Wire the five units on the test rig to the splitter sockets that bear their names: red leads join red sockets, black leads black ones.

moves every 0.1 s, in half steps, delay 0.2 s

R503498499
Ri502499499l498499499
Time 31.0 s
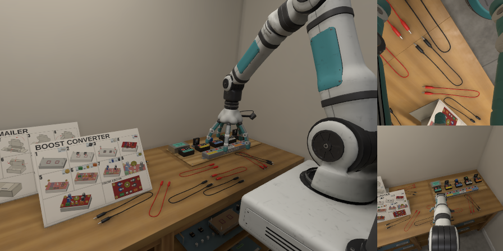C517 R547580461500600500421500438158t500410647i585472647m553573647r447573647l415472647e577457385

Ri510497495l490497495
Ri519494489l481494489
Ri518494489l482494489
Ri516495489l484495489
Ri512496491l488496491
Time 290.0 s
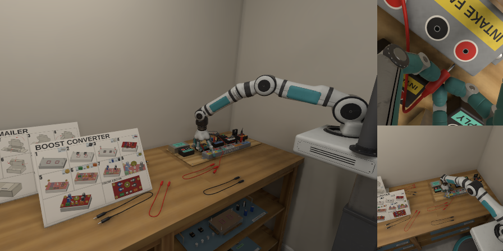C517 R529634563510598514406514467011t500486632i602467638m507512632r492510632l393465635e599520507

R506482492
R505476496
R506470502500502500500r501499499
R514466507500504500500
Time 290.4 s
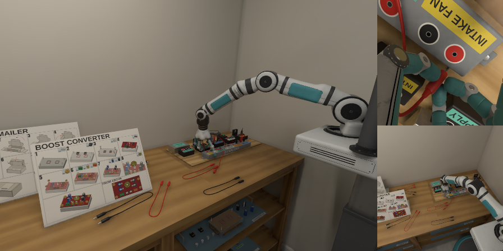C517 R530631560510598515406514467010t500487633i602467638m507511632r491510632l393465635e599516506

R534456521502508501500m500499500
R554446534502514504500
R577450547504520505500
R591460555504524505500
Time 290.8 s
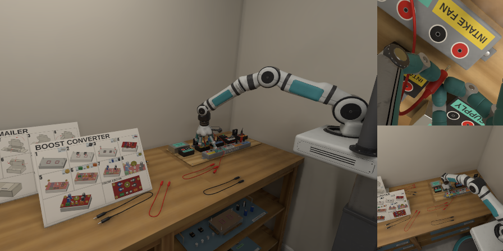C517 R533624562510598515405514470010t500487633i602467638m507510632r491510632l393465635e602509506

R599472560505528503500
R600478563505528503500
R598482562505528506500t500502499r502500499
R599484560505528506500
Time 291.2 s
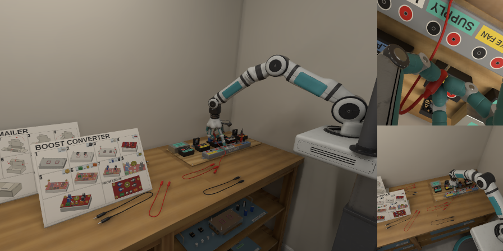C517 R551616573509598516401511488010t500487633i602467638m507510632r491510632l393465635e612496510

R601484561505526503500
R594486557505524503500
R560490536503516502500
R522496510502506501500
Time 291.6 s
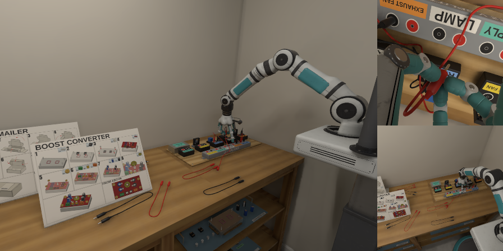C517 R572613587508598518401507508010t500487632i602467638m508510632r492511632l393465635e623490516

hold
Rm498500499r501498499
hold
hold
